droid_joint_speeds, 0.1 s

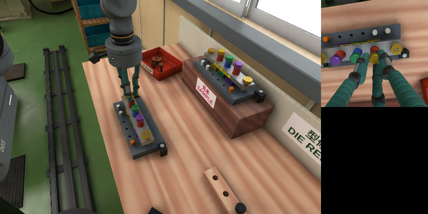R joints -55 42 37 125 -5 20 -27, 447 201 121, 0 0 -100, -58 81 0, 23. Torso joints 865. Base. Camera 337 -321 580, 28 65 -70, 92 -39 1

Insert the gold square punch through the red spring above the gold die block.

[-0.01, 0.00, 0.06, 0.00, 0.02, -0.06, 0.02, 0.89, 0.000, 0.000, 0.000, 0.00]
